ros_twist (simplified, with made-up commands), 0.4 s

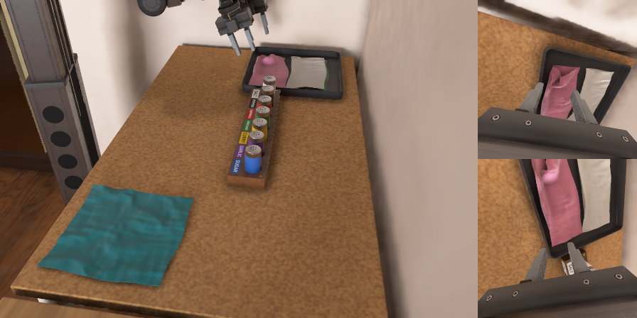R 493 28 123, 36 -11 -93, 89 -27 37, 40. L 562 195 112, 28 -9 -95, 91 -28 30, 54. Base. Camera 302 -1282 677, 10 79 -61, 99 -13 0

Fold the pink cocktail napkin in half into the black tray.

right_twist: {linear: {x: 0.000, y: 0.000, z: 0.000}, angular: {x: 0.00, y: 0.00, z: 0.00}}
right_gripper: {position: 0.040}
left_twist: {linear: {x: 0.082, y: -0.008, z: -0.051}, angular: {x: 0.11, y: 0.39, z: -0.01}}
left_gripper: {position: 0.054}
cmd_vel: {linear: {x: 0.000, y: 0.000}, angular: {z: 0.000}}
